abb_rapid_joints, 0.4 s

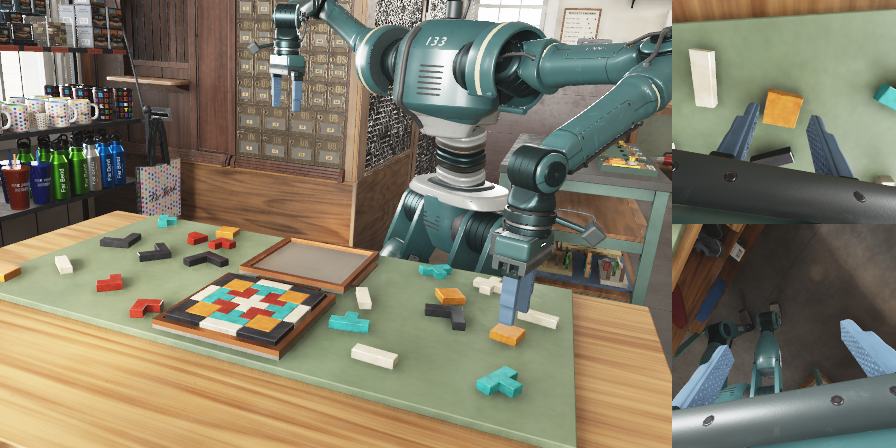R joints -18 121 29 132 -63 76 -129, 316 -271 276, 0 0 -100, 0 -100 0, 110. L joints 20 97 -50 100 -88 59 -63, 316 537 61, 1 1 -100, 92 38 1, 50. Torso joints 438. Base. Camera 927 1046 403, -49 -82 -29, -87 49 5
T_ROB_R: MoveAbsJ [-18.0,121.3,28.5,132.1,-62.7,75.8,-128.6], vmax, fine, tool0;
T_ROB_R: g_MoveTo 110.0;
T_ROB_L: MoveAbsJ [19.6,97.1,-49.5,99.6,-88.3,59.1,-62.6], vmax, fine, tool0;
T_ROB_L: g_MoveTo 49.6;
Set_torso [438.4];
Set_base [0.0,0.0,0.0];

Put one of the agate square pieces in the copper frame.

T_ROB_L: MoveAbsJ [19.4,96.2,-49.3,99.8,-89.0,59.5,-61.5], vmax, fine, tool0;
